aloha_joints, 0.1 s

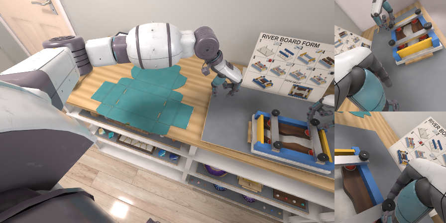R joints 44 26 -10 84 56 -87 -43, 751 -275 106, 0 0 -100, 58 82 0, 15, tips 21 31 153, 23 78 155, 9 55 93. L joints 69 49 -68 107 74 -56 -7, 640 100 145, 0 0 -100, -50 86 0, 18, tips 21 -31 153, 23 -85 155, 9 -54 93. Torso joints 555. Base. Camera 108 40 675, 49 32 -81, 55 -84 0
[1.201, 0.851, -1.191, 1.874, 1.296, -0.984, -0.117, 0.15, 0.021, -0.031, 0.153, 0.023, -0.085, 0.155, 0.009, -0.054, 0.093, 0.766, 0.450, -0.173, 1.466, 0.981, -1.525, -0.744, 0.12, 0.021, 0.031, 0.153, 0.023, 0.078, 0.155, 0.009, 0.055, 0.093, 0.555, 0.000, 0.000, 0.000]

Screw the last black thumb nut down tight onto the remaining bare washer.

[1.201, 0.852, -1.190, 1.874, 1.296, -0.984, -0.117, 0.15, 0.020, -0.031, 0.153, 0.023, -0.084, 0.154, 0.009, -0.054, 0.092, 0.735, 0.443, -0.159, 1.518, 0.907, -1.490, -0.615, 0.00, 0.026, 0.069, 0.139, 0.029, 0.044, 0.140, 0.009, 0.054, 0.089, 0.555, 0.000, 0.000, 0.000]
